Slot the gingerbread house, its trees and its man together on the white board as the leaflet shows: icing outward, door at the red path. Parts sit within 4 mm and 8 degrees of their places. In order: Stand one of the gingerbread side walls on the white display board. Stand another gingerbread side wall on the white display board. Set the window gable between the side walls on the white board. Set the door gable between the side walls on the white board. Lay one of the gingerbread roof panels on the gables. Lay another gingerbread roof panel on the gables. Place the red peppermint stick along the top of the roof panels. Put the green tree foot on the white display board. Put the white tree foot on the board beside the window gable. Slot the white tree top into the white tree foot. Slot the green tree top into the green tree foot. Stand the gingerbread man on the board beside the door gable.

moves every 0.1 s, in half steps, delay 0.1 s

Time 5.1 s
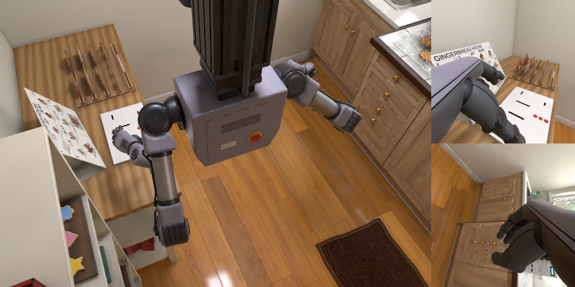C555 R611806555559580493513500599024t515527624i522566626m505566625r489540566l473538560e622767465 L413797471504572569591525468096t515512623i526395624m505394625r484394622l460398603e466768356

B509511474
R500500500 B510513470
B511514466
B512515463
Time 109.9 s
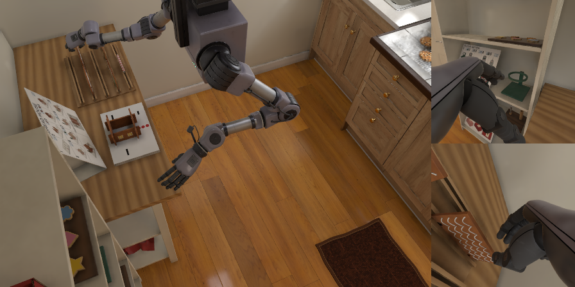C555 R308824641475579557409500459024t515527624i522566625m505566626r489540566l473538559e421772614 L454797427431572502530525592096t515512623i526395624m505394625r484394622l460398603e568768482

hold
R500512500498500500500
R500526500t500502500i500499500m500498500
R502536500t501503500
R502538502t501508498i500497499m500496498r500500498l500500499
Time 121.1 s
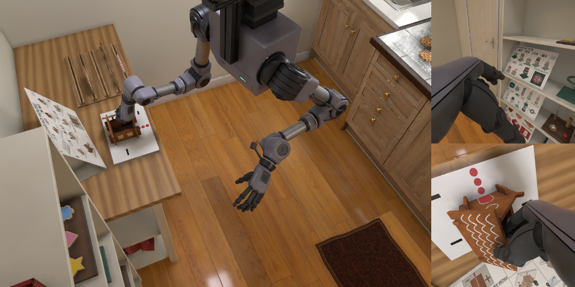C555 R385822520423555530531575442011t515534625i522561626m505559625r488542556l472540551e480795555 L520797403433572484504525597096t515512623i526395624m505394625r484394622l460398603e615768487

Rm500502500r500499506l500499505
Rr500499505l500499504
Rr500499504l500499504
hold
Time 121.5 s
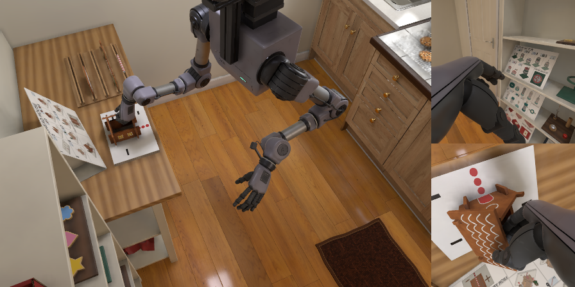C555 R385822520423555530531575442019t515530625i522564626m505564626r489541564l473538557e480795555 L520797403433572484504525597096t515512623i526395624m505394625r484394622l460398603e615768487

hold
Rr500500501
R502498500
R506488489
R511476478498500498500
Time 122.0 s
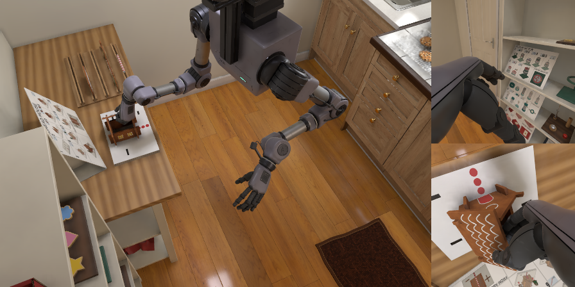C555 R386822520423555530531575442020t515530625i522564626m505564626r489540566l473538560e480795554 L520797403433572484504525597096t515512623i526395624m505394625r484394622l460398603e615768487

R514468473495494495500
R516468477490486491500
R518480489486480488500
R516490499483476485500m500501500
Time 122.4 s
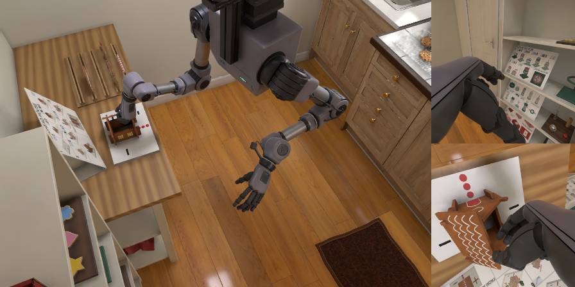C555 R390815514424562519541569440020t515530625i522564626m505564626r489540566l473538560e478795554 L520797403433572484504525597096t515512623i526395624m505394625r484394622l460398603e615768486

R515492504483472483500
R515492504481472481500
R516492501481472481500
R516492501481472483500t500499500i500501500
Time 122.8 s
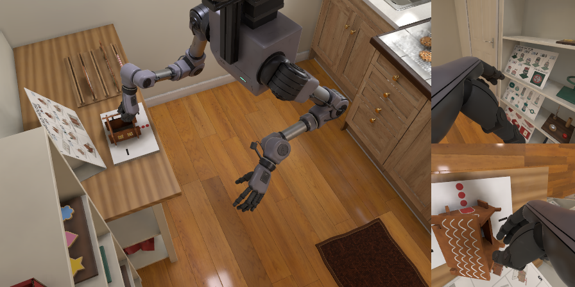C555 R393814514431572495561555443020t515530625i522564626m505565626r489540566l473538560e469788575 L520797403433572484505525597096t515512623i526395624m505394625r484394622l460398603e615768486

R514494502481474483500
R515494504481472481500
R514494502481472481500
R514494502481472481500t500499500
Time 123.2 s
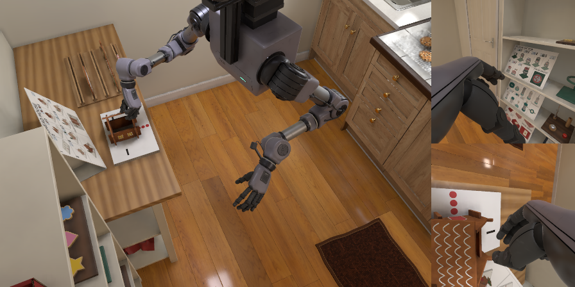C555 R397813513442577475576541449021t515529625i522565626m505565626r489540566l473538560e461777591 L520797403433572484505525597096t515512623i526395624m505394625r484394622l460398603e615768486

R514494502481472481500m500501500
R512494502481474481500
R512494502481474481500i500501500
R511494502481472483500
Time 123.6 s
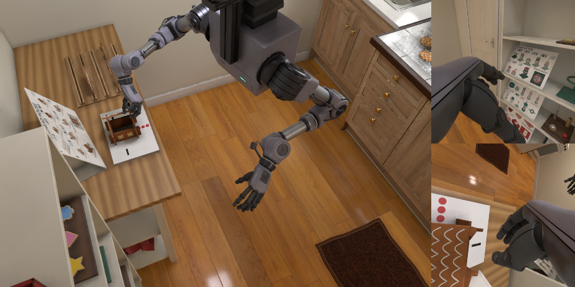C555 R401812512459579454589523461023t515528625i522565626m505566626r489540566l473538560e452764601 L520797403433572484505525597096t515512623i526395624m505394625r484394622l460398603e615768486

R511494502481472483500
R512496500483474483500
R512496498483476485500
R510496498486478486500
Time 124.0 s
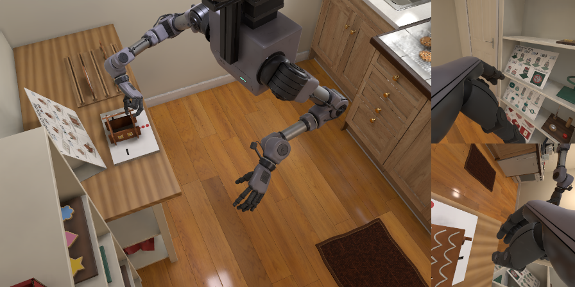C555 R405810511483574435598506481023t515528625i522566626m505566626r489540566l473538560e446761599 L520797403433572484504525597096t515512623i526395624m505394625r484394622l460398603e615768487

R508496501490482487500
R506496499492488491500
hold
hold
